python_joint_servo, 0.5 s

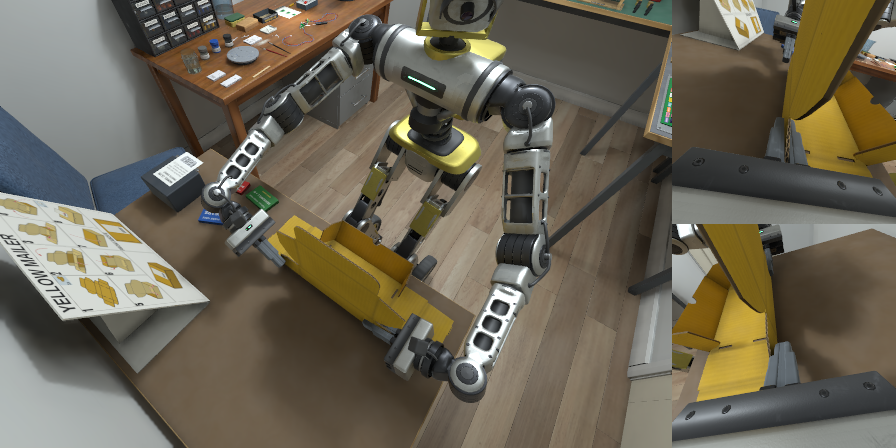R joints 66 11 -61 34 -64 77 -90, 579 -12 42, -10 84 -53, 99 12 0, 0. L joints 41 35 -23 51 111 -89 88, 534 239 34, 11 -93 -34, -99 -12 1, 3. Torso joints 352. Base. Camera 724 314 691, -41 -39 -83, -70 72 1
right.servo_j([1.159, 0.195, -1.062, 0.591, -1.110, 1.337, -1.564])
right.gripper.move(0.000)
left.servo_j([0.722, 0.616, -0.404, 0.895, 1.945, -1.553, 1.542])
left.gripper.move(0.003)
torso.move(0.352)
base.move(0.000, 0.000, 0.000)

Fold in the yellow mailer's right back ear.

right.servo_j([0.876, 0.367, -1.013, 1.165, -1.105, 0.932, -1.348])
left.servo_j([0.721, 0.619, -0.405, 0.901, 1.941, -1.548, 1.541])
left.gripper.move(0.000)
